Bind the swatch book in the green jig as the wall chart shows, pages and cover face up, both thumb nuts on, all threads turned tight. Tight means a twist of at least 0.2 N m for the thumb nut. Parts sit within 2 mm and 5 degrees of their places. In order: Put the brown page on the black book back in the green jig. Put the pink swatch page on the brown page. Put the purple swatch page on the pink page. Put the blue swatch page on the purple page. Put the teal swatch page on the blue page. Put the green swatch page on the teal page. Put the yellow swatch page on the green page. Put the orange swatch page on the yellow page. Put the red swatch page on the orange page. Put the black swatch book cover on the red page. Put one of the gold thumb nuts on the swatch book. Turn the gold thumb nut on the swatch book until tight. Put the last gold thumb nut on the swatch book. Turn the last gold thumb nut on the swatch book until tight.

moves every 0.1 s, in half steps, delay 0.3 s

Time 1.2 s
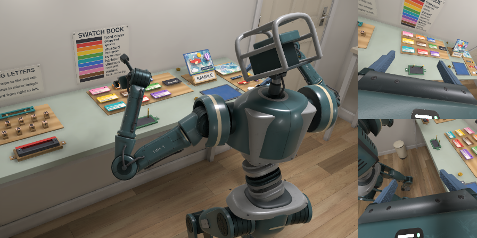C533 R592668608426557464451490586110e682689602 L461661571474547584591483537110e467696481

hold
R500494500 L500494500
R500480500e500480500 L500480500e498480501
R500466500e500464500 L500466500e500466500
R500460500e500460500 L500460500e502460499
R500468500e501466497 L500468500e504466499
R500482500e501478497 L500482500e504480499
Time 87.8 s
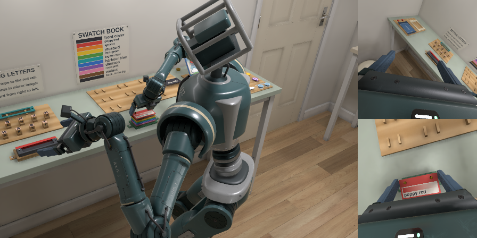C533 R470716603471585544583500556099e515653646 L419652457418547533528483595110e493687406

hold
hold
R500500500500500500511
hold
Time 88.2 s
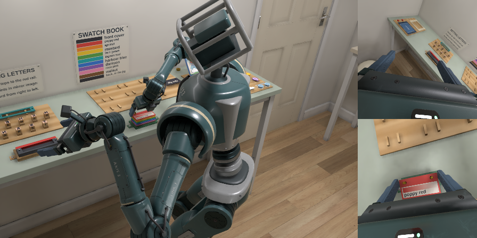C533 R470718603471585544583500556099e515653646 L419652457418547533528483595110e493687406

hold
hold
R501488502
R501470502
R504452511
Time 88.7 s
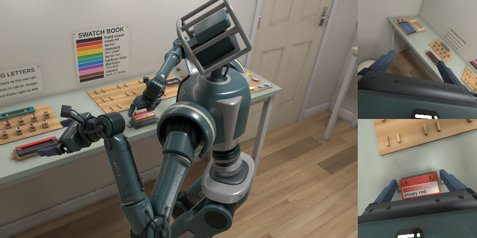C533 R470718603471585544583500556110e515653646 L419652457418547533528483595110e493687406

R510440531e543462522
R517450555e568468531
R523474579
R527492592
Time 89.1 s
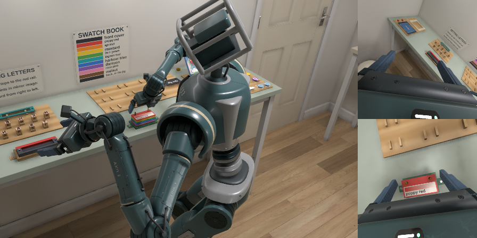C533 R470713603470585544583500556110e517650647 L419652457418547533528483595110e493687406

R531498597502500499500
R531500597
R531500597
R531500597503500501500
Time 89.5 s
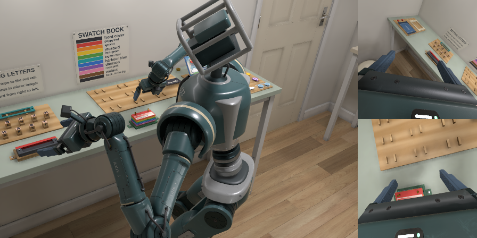C533 R475704620470585543583501556110e537647655 L419652457418547533528483595110e493687406

R530500595
R530500595
R529500598
R529500598503500501500
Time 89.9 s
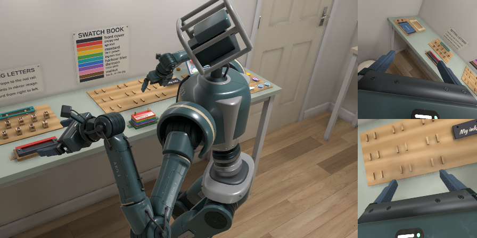C533 R482704641470585544583500556110e563651657 L419652457418547533528483594110e493687406

R530500595
R530500595502500499500
R530500595e533510485
R530500595e525512488
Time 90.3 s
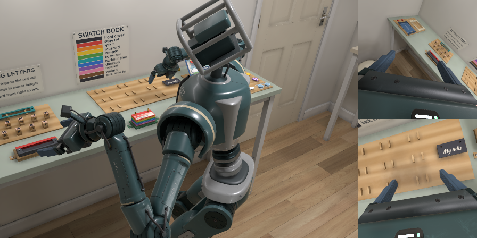C533 R489704663469584545583501556110e580655653 L419652457418547533528483595110e493687406

R530502595e518508490
R527514586e511504494
R519534565503500501500
R513546542
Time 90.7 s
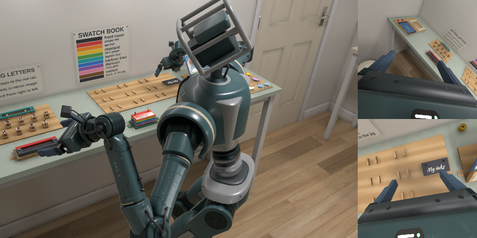C533 R496704685469584545583500556110e588657650 L419652457418547533528483595110e493687405

R506544519
R502530506
R500514500
hold
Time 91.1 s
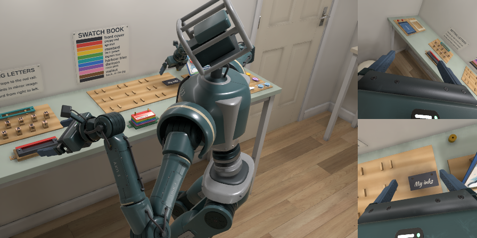C533 R501710699469583546583500556110e589657650 L419652457418547533528483595110e493687405

R499500498
hold
hold
R502514506
R502528512499498498500
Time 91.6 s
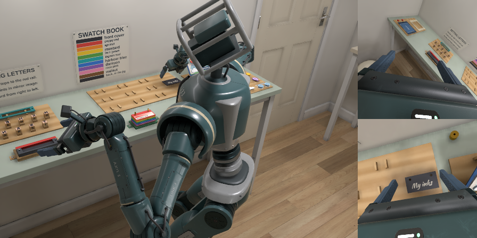C533 R501715700469583546583500556110e589657650 L419652457418547533528483595110e493687405

R500532513
R497530509498498501500
R498526507
R499520503
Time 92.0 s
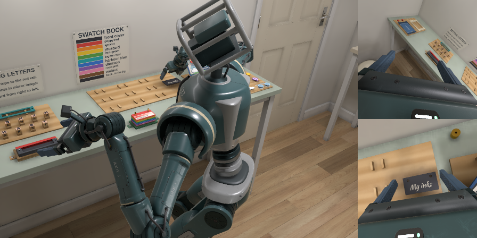C533 R502719702469583546582499557110e588657650 L419652457418547533528483595110e493687405

hold
R500502500
hold
R500500500500500500476
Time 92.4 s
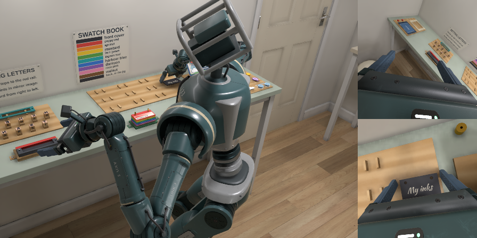C533 R501724703468584545582500557110e585657651 L419652457418547533528483595110e493687405

hold
hold
hold
hold
hold
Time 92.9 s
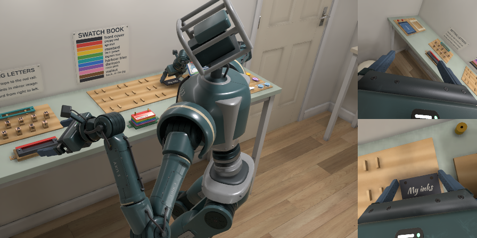C533 R501724703468583545582500557100e585657651 L419652457418547533528483595110e493687405

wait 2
R500478500
R500452500
R498430494
R493418483
R485434452
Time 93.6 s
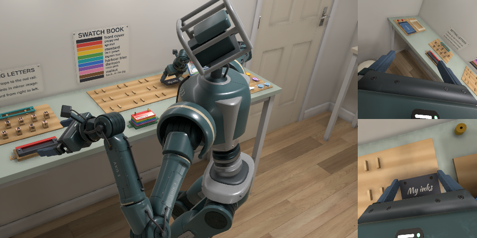C533 R501722703468583545582500557099e586657651 L419652457418547533528483595110e493687405

R477460421
R470482405502502499500
R468494399
R467500397
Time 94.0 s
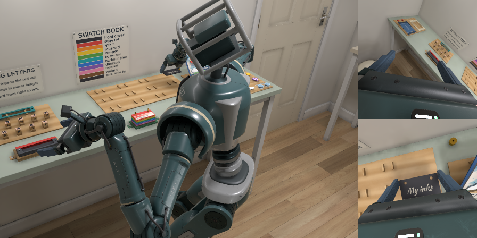C533 R499707698468584545582501557099e588656650 L419652457418547533528483595110e493687405

R469502396
R470502398498500501500
R468500399
R467500397e428482518 Le502500499
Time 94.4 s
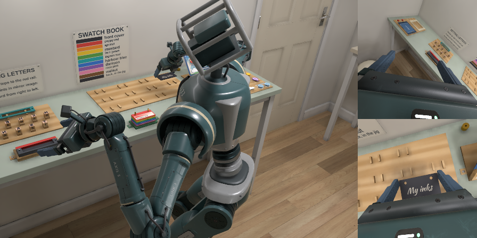C533 R492704676469583546583500556099e585656652 L419652457418547533528483595110e493687405

R469500396500502500500
R468498399
R469502396
R469502396498500501500e387478496
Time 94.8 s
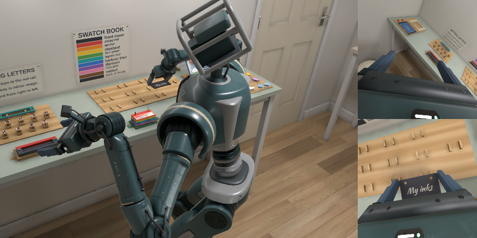C533 R486704656469583545583500556099e572653656 L419652457418547533528483595110e493686405

R470500398
R468500399
R469504401
R473516414
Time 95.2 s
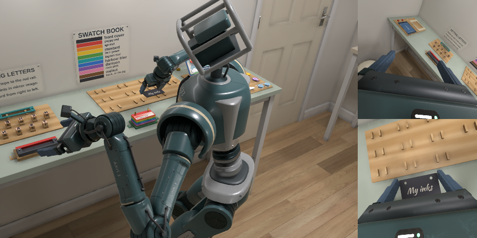C533 R478704630469583546583500556099e548649657 L419652457418547533528483595110e493686405

R480526431e418506461
R489532459
R495530483
R499520496
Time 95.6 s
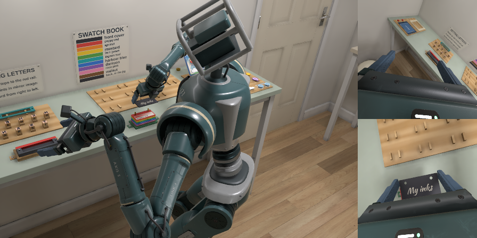C533 R471706609470583546583500555099e522648649 L419652457418547533528483595110e493686405

R500506500
hold
hold
R500500500
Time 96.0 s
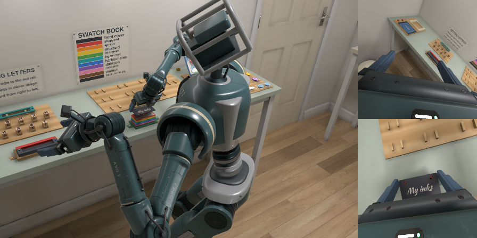C533 R470711603470583546583500555099e515650645 L419652457418547533528483595110e493686405

R500504500
R502506499
R502508499
R502510499
R500510500
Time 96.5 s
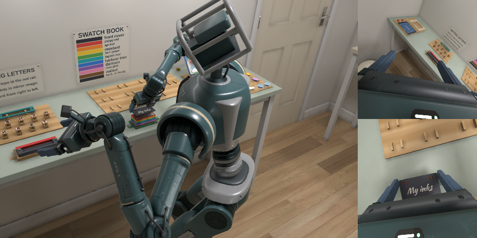C533 R470712603469583546583500555099e515650645 L419652457418547533528483595110e493687405

R500508500
R500508500
R500508500
R500510500
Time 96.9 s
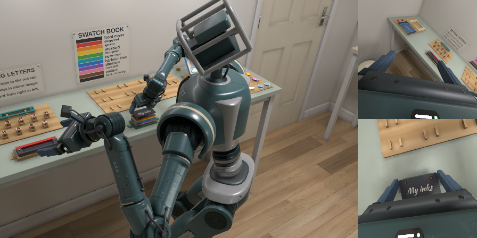C533 R470714603470583546583500556099e514651645 L419652457418547533528483595110e493687405

R500510500
hold
hold
R500500500500500500511
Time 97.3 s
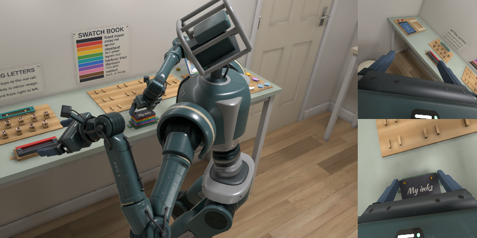C533 R470716603470583546583500555099e514653645 L419652457418547533528483595110e493687405

hold
hold
hold
R500496500
